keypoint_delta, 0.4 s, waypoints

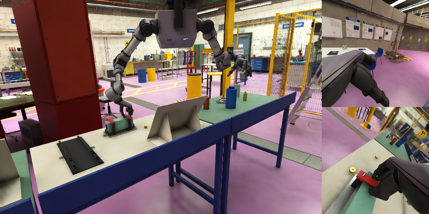R -281 456 1371, 0 100 2, 78 -1 63, 27, tips 15 27 124, 22 70 126, 5 69 125, -12 42 57, -28 40 52. L 436 142 1128, -58 66 -48, -44 24 87, 96, tips 15 12 123, 26 -105 124, 5 -106 125, -16 -106 122, -40 -102 103. Base. Camera 569, -1 28 96, 100 4 0

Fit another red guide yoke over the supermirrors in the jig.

R501489500493500495507500506t500492500i500501500m500500500r500498509l501498507 L500500500t500500500i500500500m500500500l500500500 B500500500
